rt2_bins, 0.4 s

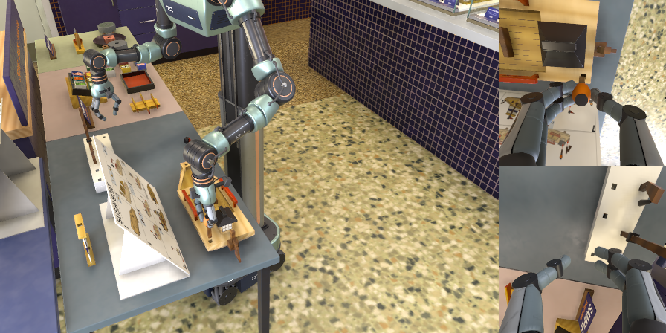R 365 -270 169, -1 0 -100, 100 2 -1, 35, tips 0 -27 145, 12 25 146, -12 25 146. L 398 492 146, -1 0 -100, 22 98 -1, 18, tips 0 18 145, 12 -18 146, -12 -17 146. Base. Camera 873 1303 1024, -50 -63 -59, -78 63 -2

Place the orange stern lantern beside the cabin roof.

0 128 128 128 128 128 128 184 128 128 128 128 128 128 128 128 128 129 130 125 129 128 129 248 128 128 128 128 128 128 128 128 128 128 128 128
